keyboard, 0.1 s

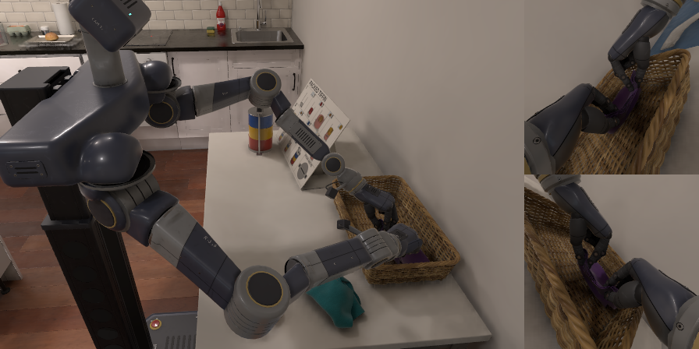R 363 697 682, 30 92 27, 69 -40 60, 0, tips 15 39 125, 25 51 126, 2 48 125, -10 43 56, -22 42 51. L 352 700 771, 31 93 -19, -79 36 49, 0, tips 15 -37 126, 25 -52 126, 6 -52 127, -10 -43 56, -22 -42 51. Base. Camera 1604, 0 55 83, 100 0 0

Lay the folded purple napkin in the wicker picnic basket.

R> a2 f2 L> a1 f1
